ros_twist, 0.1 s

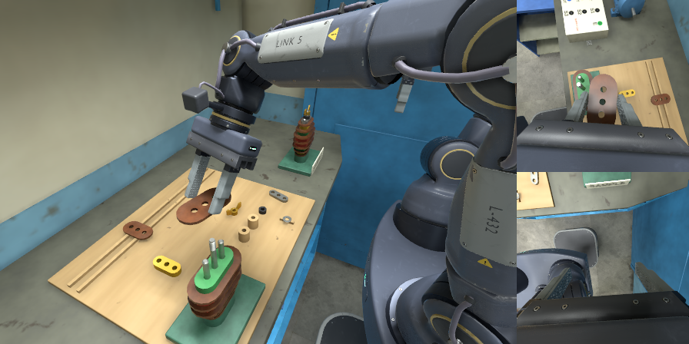R 199 -321 288, 0 0 -100, 0 -100 0, 110. L 468 228 251, 14 48 -87, 96 -26 1, 49. Base. Camera 250 502 534, 34 -76 -56, -91 -42 2

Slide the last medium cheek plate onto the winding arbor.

right_twist: {linear: {x: -0.004, y: 0.003, z: 0.002}, angular: {x: 0.00, y: 0.00, z: 0.00}}
right_gripper: {position: 0.110}
left_twist: {linear: {x: -0.114, y: 0.122, z: -0.048}, angular: {x: 0.01, y: -0.03, z: 0.65}}
left_gripper: {position: 0.039}
cmd_vel: {linear: {x: 0.000, y: 0.000}, angular: {z: 0.00}}
